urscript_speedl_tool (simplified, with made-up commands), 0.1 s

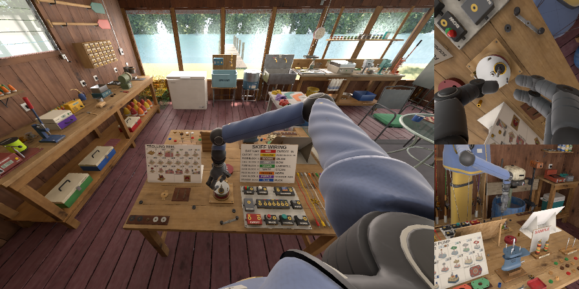R 5 775 552, -1 100 0, -70 0 -72, 28, tips 0 -26 158, 15 24 160, -15 24 160. Base. Camera 938, 0 63 77, 100 0 0

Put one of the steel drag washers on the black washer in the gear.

speedl(in_tool([-0.112, 0.247, 0.001, -0.01, -0.02, -0.35]), a=5)
rq_move(209)
set_thumb([0.000, 0.000, 0.000])
set_index([0.000, 0.000, 0.000])
set_middle([0.000, 0.000, 0.000])
set_base([0.000, 0.000, 0.00])
